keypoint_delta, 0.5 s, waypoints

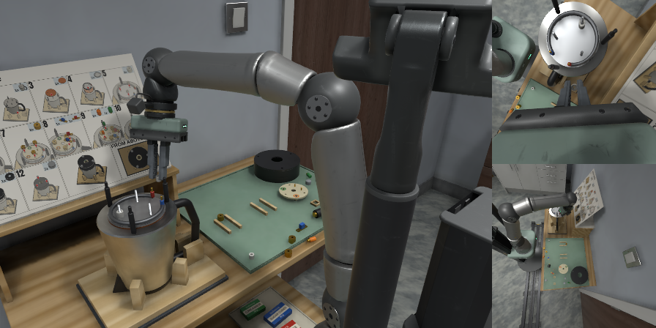R -192 388 725, -8 95 -29, -97 0 24, 11. Base. Camera 620, 0 45 89, 100 0 0

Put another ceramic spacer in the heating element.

R451480445518500507540500486
